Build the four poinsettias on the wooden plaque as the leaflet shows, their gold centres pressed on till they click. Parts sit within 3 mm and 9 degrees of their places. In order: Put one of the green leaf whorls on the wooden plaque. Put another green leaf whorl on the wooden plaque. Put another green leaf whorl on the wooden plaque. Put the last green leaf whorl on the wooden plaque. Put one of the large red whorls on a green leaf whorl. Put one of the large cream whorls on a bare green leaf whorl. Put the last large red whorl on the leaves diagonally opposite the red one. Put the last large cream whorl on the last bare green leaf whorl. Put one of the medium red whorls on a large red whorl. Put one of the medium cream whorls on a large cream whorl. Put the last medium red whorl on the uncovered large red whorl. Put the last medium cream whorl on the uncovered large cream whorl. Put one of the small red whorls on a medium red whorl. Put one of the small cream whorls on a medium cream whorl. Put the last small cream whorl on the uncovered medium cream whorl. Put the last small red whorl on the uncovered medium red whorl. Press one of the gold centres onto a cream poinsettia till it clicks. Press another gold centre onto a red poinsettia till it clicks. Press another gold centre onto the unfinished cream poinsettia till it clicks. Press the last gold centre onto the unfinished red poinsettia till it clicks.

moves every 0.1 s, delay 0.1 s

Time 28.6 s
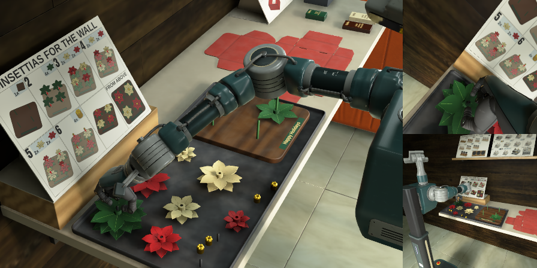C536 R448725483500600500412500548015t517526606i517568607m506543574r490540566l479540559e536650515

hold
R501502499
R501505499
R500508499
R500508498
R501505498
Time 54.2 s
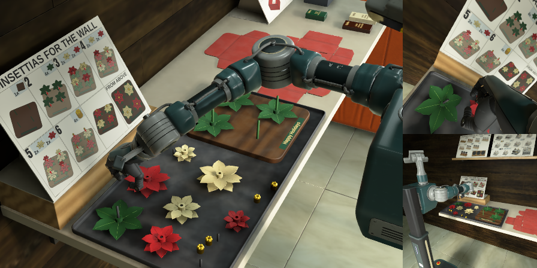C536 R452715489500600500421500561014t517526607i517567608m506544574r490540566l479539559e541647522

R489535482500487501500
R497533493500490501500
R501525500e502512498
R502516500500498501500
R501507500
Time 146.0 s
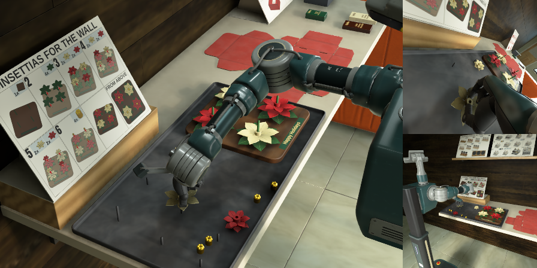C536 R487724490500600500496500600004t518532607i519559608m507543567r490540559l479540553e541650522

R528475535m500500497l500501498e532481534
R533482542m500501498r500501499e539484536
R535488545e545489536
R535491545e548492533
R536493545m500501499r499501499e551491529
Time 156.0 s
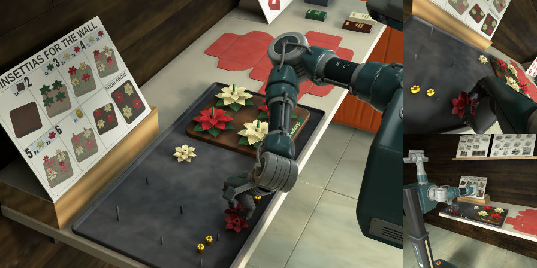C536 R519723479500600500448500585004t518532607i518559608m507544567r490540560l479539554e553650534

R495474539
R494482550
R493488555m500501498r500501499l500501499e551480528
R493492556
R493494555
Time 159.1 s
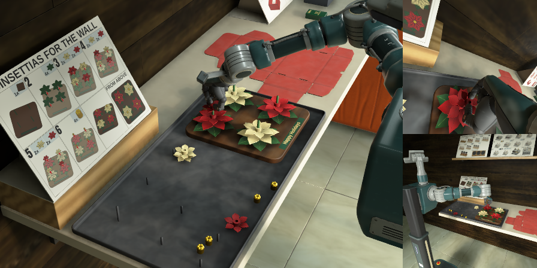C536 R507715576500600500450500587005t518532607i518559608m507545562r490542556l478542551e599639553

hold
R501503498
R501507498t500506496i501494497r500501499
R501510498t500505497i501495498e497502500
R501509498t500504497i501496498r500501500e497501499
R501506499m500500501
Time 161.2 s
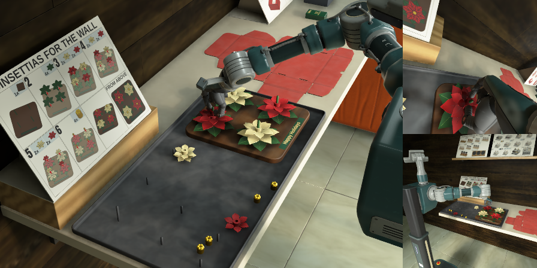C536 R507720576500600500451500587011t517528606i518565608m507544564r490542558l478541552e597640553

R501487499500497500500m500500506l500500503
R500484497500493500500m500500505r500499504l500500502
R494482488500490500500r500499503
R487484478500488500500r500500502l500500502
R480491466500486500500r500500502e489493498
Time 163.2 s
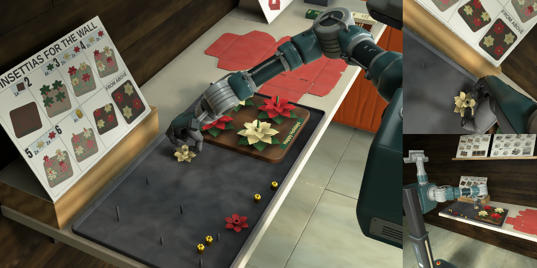C536 R487728544500600500415500552015t517526606i517568608m507543574r490540566l479539560e581643550

R499507499
R500507499
hold
R501501498
hold
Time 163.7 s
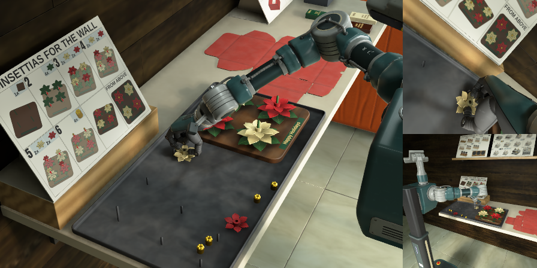C536 R486731544500600500415500553015t517526606i517568608m507543574r490540566l479539560e580645549

hold
R501501499t500503500i500497500
R501502499t501505500i501495500
hold
Ri500495500
Ri500496500
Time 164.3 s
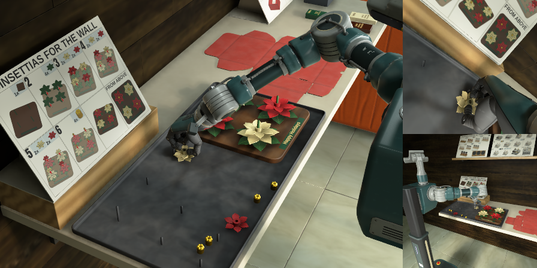C536 R486731544500600500415500553008t518530606i518563607m507543574r490540566l479539560e580645549

Rt500502500i501496500
Rt500499500i500500501
Rt500502499i500498499m499500499r500500498l500500499
Rt500505498i500495498m500500497r500500497l500500497
Rt500506497i501494497r500500497l501500497
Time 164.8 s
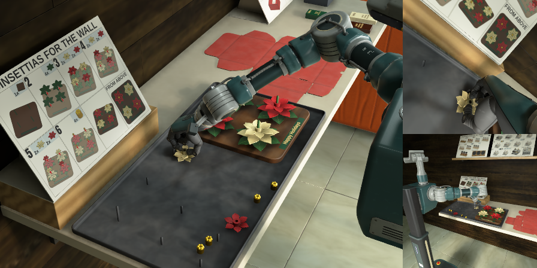C536 R486731544500600500415500553005t518532606i518560607m506543573r490540565l479539559e580645549

Rt500506498i501492497m500500497r500500497
R500499499t500507498m500500497r500500497l501501497
R500494499t500507497m500500497r500500497
R500487499m500500497r500500497l500500498
R501476499m500500497r500500497l500500498
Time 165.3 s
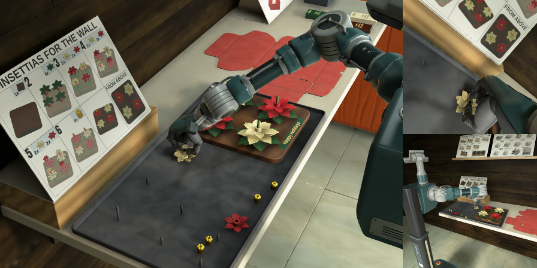C536 R486730544500600500415500553004t518532606i518560608m507543568r490540560l479540554e580645549

R502467500500501500500e507483503
R507464508500503501500m500500497r500501498l500501498e512480503
R513467521500505500500
R521476534500507500500
R526481543500509500500i502491495m500501499r499501499l500501499
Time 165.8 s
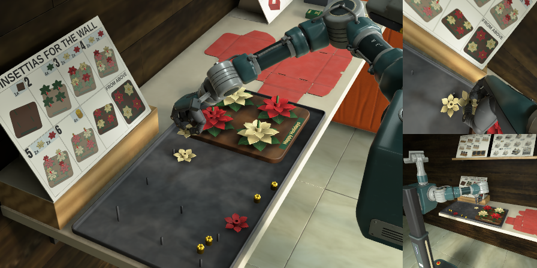C536 R490715550500600500418500558004t518533606i518560608m507543564r491541557l479541552e586637551

R530489548500510500500
R530492548500510500500e528499504
R529495549500510500500t500506497m500501500r500502499e524497502
R529496548500510500500
R530498549500510499500
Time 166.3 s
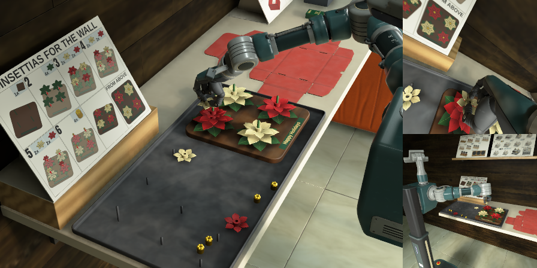C536 R505710575500600500430500571005t518533606i518560608m507545563r490543556l478542551e601636553

R530497549500510500500
R530499549501510500500e513501500
R529500547501510500500e508501500
R524500539501509500500e505503500
R519502530500507500500e502505500
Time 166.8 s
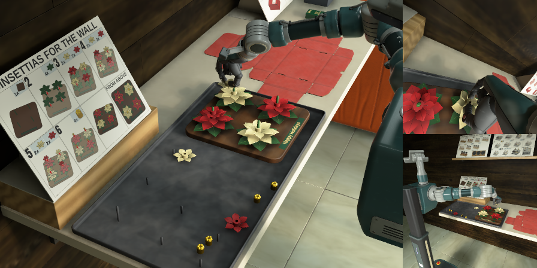C536 R519710601500600500443500582005t518533606i518560608m507545563r490543556l478542551e609637554

R512504518e498501500
R507506508e498501500
R502503502
R501501499
hold
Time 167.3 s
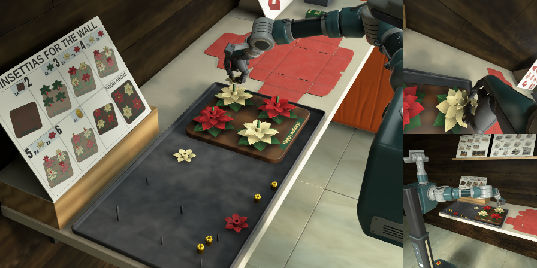C536 R524712609500600500447500585005t518533606i518560608m507545563r490543556l478542551e610638554

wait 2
R500500498
R499502497
R499504497500499500500
R499505498
R500505498
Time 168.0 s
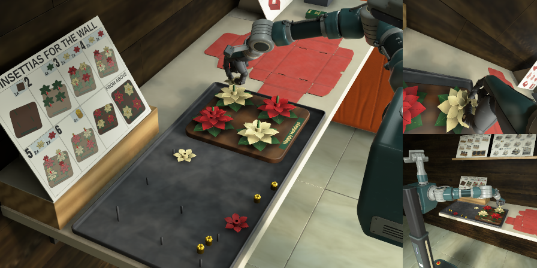C536 R523713608500600500447500585005t518533606i518560608m507545563r490543556l478542551e609638554

R501504498
hold
hold
hold
R500503498
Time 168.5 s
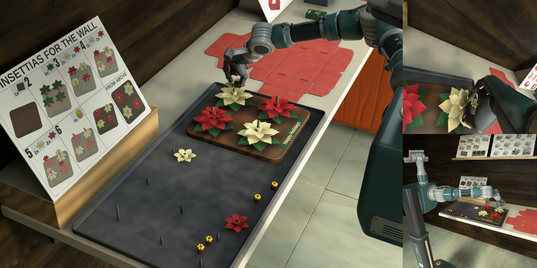C536 R523715608500600500446500584005t518533606i518560608m507545563r490543556l478542551e609639554

R500507499t500504498i501493496
R500510499t500503498i501494496
R500508498501500500500t500502499
R500506498i501495497
R500503498r500500501
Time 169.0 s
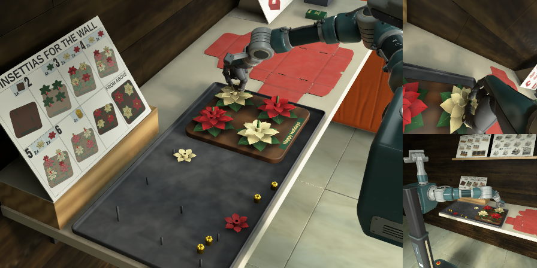C536 R523719608500600500447500585005t518532607i518560608m507545563r490543556l478542551e608640554

Rm500500501l500500501
hold
Rt500501499m500499502r500499501
Rl501499501
Ri501497498
Rt500501500i500499500m500501499r500501500l500501500
R500500498500499500500t500499500i500501500r500501499l500501499
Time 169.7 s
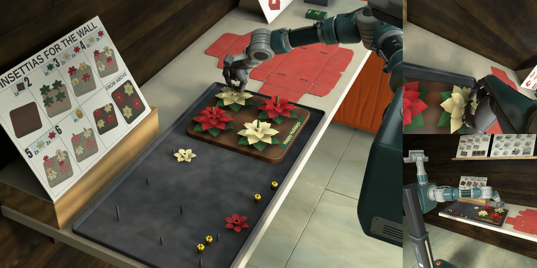C536 R523720608500600500447500584005t518532606i518560608m507544565r490542558l479541552e607641554

Rt500498500
Rt500497500i500502500
R501497498t500497501i499503500
R501495498t500495501i499507500m500499502r500499501l500499501
R501492498t499497500m500499505r500498503
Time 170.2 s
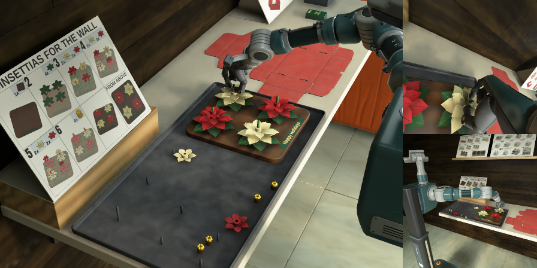C536 R523720608500600500446500584009t518530606i518561608m507545564r490543557l478542551e607641554

R501490498m500500506r500497504l500498505
R501486499m500500506r500499507l500500504
R500484497m500499505l500499503
R494484487500501500500l501500502
R487486474r500500502
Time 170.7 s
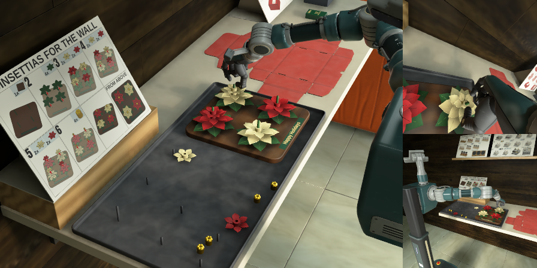C536 R523715608500600500446500584015t517526607i517568608m507544572r490540564l478540556e609639554

R479490461500501500500l500500502e491494500
R474495454500501500500m500500501l500500502e484494500
R472498451500501500500e482495499
R472500450500501500500
R473500450l500499501
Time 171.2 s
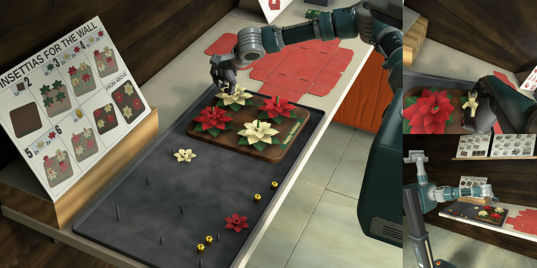C536 R512711589499600500447500585015t517526607i517568608m507543574r490540566l478540559e605636554

R473500450500501500500
R473502451e468498496
R472505451500501500500
R472509451500502500500
R474514452
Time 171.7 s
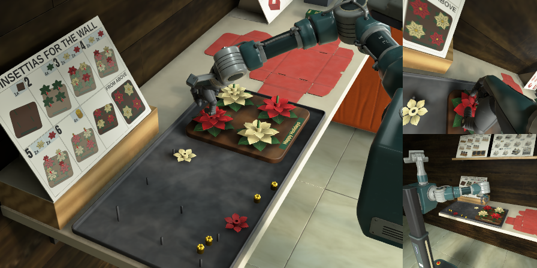C536 R498712564499600500449499586015t517526607i517568608m507543574r490540566l478539560e590635552

R477522456e461510488
R480529462500501500500
R486532475
R494530487
R499523496
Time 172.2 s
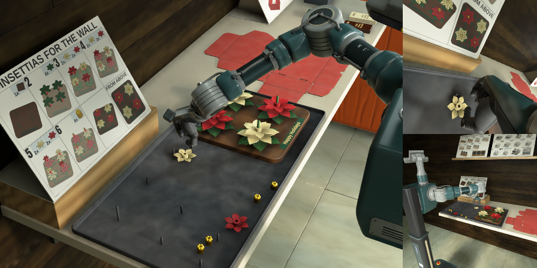C536 R486724544500600500451500587015t517526607i517568608m507543574r490540566l478539560e572642546

R501515498500500500500
hold
R500502499
hold
hold
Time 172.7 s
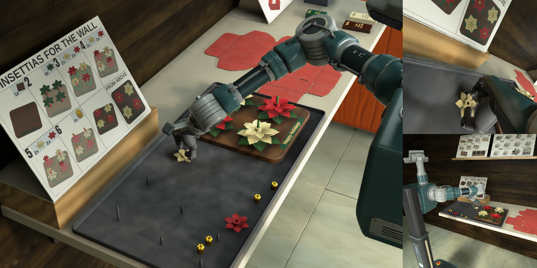C536 R486731543500600500451500587015t517526607i517568608m507543574r490540566l478539560e570646545

R502501499500502500500
R502504499500504500500
R502507499500504500500
R501507499e494502497
R501505499e496500498
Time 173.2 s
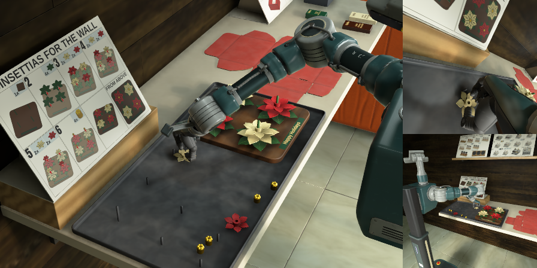C536 R486733544500600500455500589015t517526607i517568608m507543574r490540566l478539560e569647545

R500501499e498501499
hold
hold
Rt500503500i500497500
Rt500505500i500495500
hold
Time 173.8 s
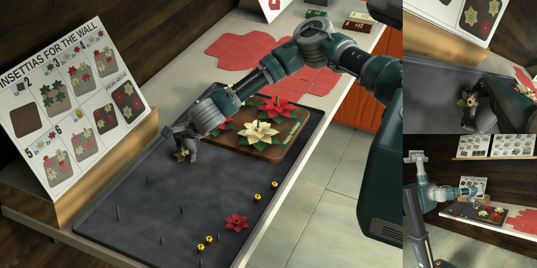C536 R486734544500600500455500589013t517527606i517567608m507543574r490540566l478539560e569647544

R501501498i500495500
Ri500495500
Rt500498500
R500500499t500499500i500499500
Rt501502499i501497499m500500498r500500499l501501498
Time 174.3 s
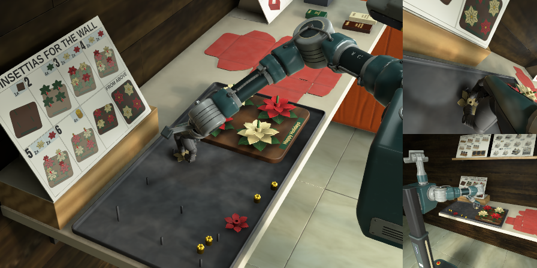C536 R487735544500600500455500589006t517531606i518560608m507543574r490540566l478539560e569647544

Rt501506497i501495497m500500497r500500497
Rt501506497i501494497m500500497l501500497
R500499498t500506498i501492497m500500497r500500497l501500497
R500493499t500507498m500500497r500500497
R500486499m500500497r500500497l500500498
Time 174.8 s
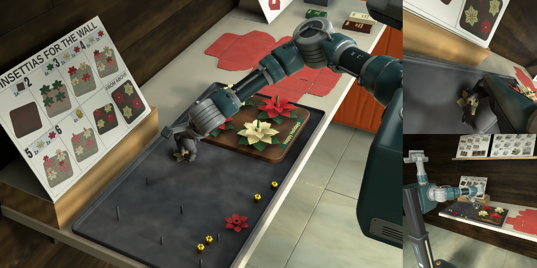C536 R486735544500600500455500589005t518532606i518560607m507543571r491540563l479539557e569647544

R501475499i502492496m500500497r500500497l500500498
R502467499
R508463501t500507496m500500497r499501497l500501498e513481507
R517465503500499500500e522480509
R531470508500498500500m500500497l500501498e535484513
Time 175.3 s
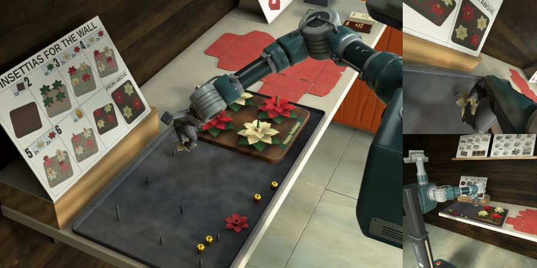C536 R487722544500600500455500589004t518532607i519559608m507543566r490540559l479540553e573641547

R541477512500498500500e545487514
R547483514500498500500i501492495m500501498r500501499l500501499
R550489513500497499500
R550492514500497499500
R550495514500498499500m500501500r500501499
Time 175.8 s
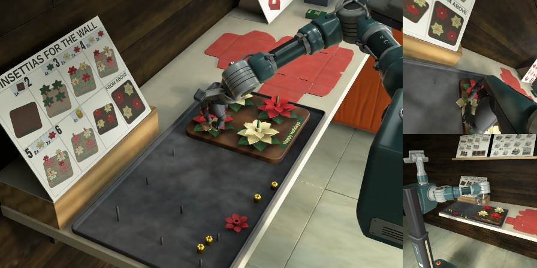C536 R508711550499600500451500587005t518532607i519559608m507544563r490542557l478542551e596635553

R550497514500498500500
R549499513500498500500
R542501511500498499500
R532502508
R519504505500499500500
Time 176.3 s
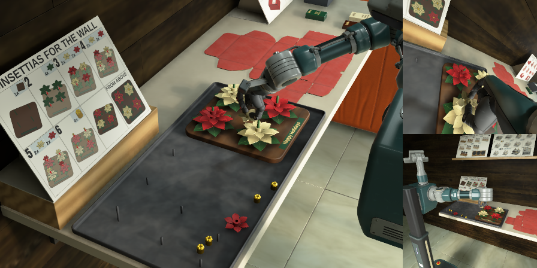C536 R533710558500600500448500586005t518532607i519559608m507545563r490542556l478542551e625639552

R510506502
R504505500
hold
hold
hold
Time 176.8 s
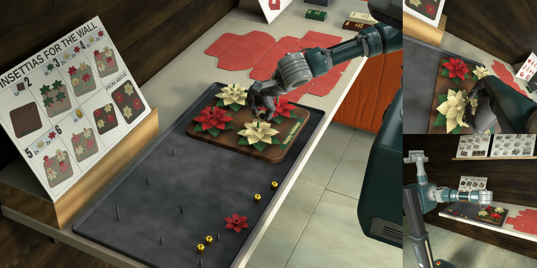C536 R538712560500600500447500585005t518532607i519559608m507545563r490542556l478542551e631640550

R500500499
R500502499
R500505499
R500505499
R500505498
R500505498
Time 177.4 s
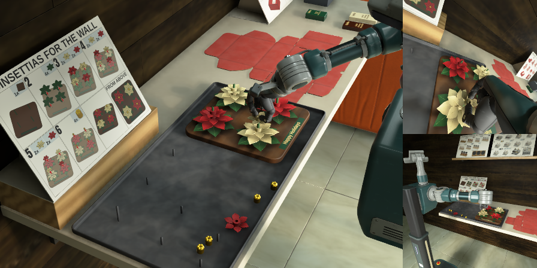C536 R538714560500600500447500585005t518532607i519559608m507545563r490542556l478542551e631640550

R501504498
hold
hold
hold
R500503499t500505497r500501500
R500508499t500504498i501494496e497499501
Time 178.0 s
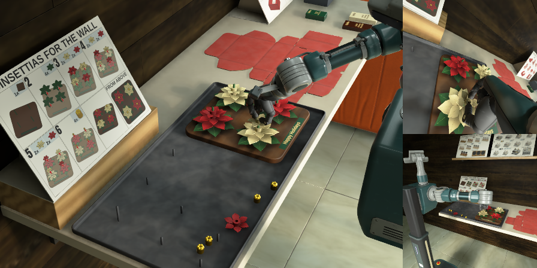C536 R538715560500600500447500585005t518532607i519559608m507545563r490542556l478542551e630641550

R500510499t500503498i500494496e496499501
R500509499i500495497e497500501
R500506499t500502498e499501501
R501503499m500500501e500501500
Rt499502499i501496498r500500501e500500500
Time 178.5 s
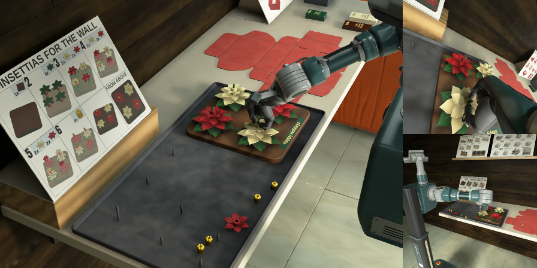C536 R538719560500600500447500585005t518532607i518559608m507545563r490543556l478542551e629641551

R500501499m500499501l501500501
Rt499501499m500499501r500499501
Rm500499501l500499501
Rm500500501r500499501
Ri500497498
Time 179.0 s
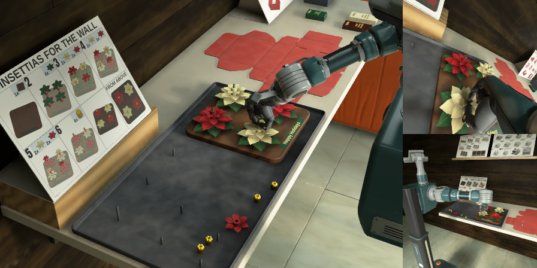C536 R538720560500600500447500585005t518532606i518560608m507544564r490542557l478541552e628640551

Rt500501500i500499500l501501500
R501500499500499500500t500499500i500501500m500500499r500501499l500501500
Rt500498500l500501500
Rt500497500i500502500
R500498498t500497501i500503500
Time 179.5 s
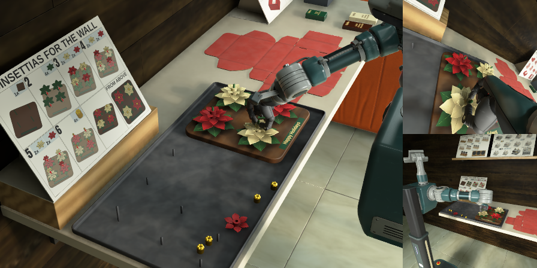C536 R538720560500600500447500585007t518531606i518561608m507544564r490543557l478542552e629640551

R500496498t499495501i499508500m500500502r500499501l501499501
R500493498t500497500m500499505r500498504l500500502
R501490498i499504500m500500506r500500504l501498503
R501487499500502500500m500500506r500500504l500499503
R500484497500504500500i500499500m500500505r499501503
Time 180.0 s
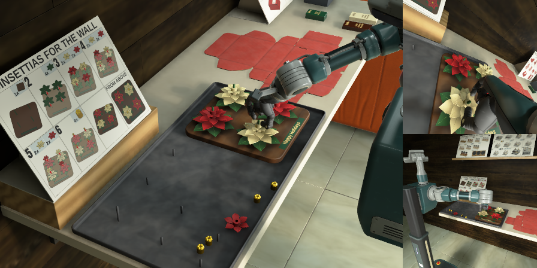C536 R538717560500600500447500585015t517526606i517568608m507544570r490542561l479540555e630640551

R496484486500506500500r499500502l500500502
R493486473500507500500r500500502
R490491460500507499500l500500502
R489496451500508499500r500499501e460493506
R488499447500508500500r500499501e452493505
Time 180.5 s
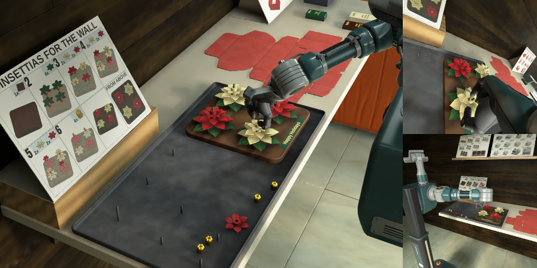C536 R535711548500600500457500590014t517526606i517567608m507544574r490542564l478540558e624639552

R487499447501508500500l501499501e446494503
R488501447500508500500r500499501e444498500
R488502447500508500500e441501496
R488503447500508499500e437505490
R488504447500508499500e436507485
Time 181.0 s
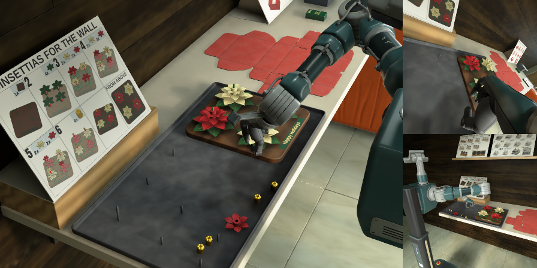C536 R529711521500600500471500596014t518526606i517567608m507544574r490540566l479539559e595637553

R488506447500508500500e439512481
R488508447500507500500e442516476
R488511448500507500500e444516471
R488513449500508500500e445508466
R489519452500508500500e450511462
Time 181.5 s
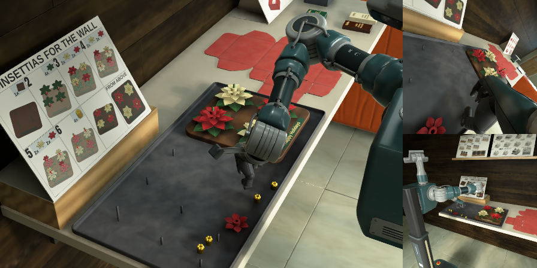C536 R523716494500600500484500599014t518526606i517567608m507544574r490540566l479539559e563643541

R491525457500508500500e459514464
R495529471499507500500e472512471
R497527485499505500500e485511482
R499521495e494510491
R500514498
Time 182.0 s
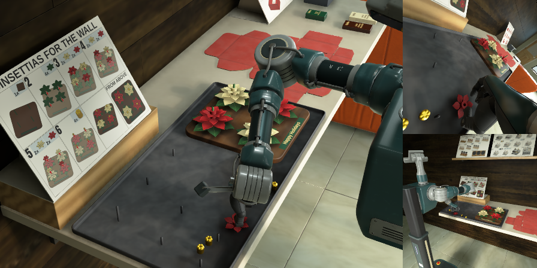C536 R519727479500600500496500600014t518526606i517567608m507544574r490540566l479539559e544649525

R501507499
hold
hold
hold
R500502500
R501506500501499500500
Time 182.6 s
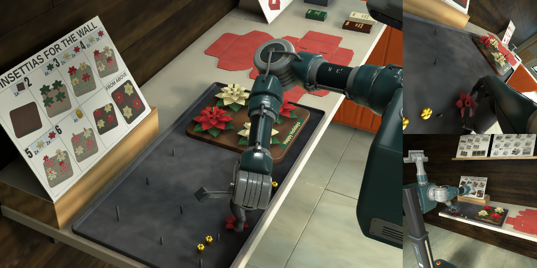C536 R519731479500600500496500600014t518526606i517567608m507544574r490540566l479539559e543651524

R501508500
R501508499
hold
R501502499
hold
Ri500501501
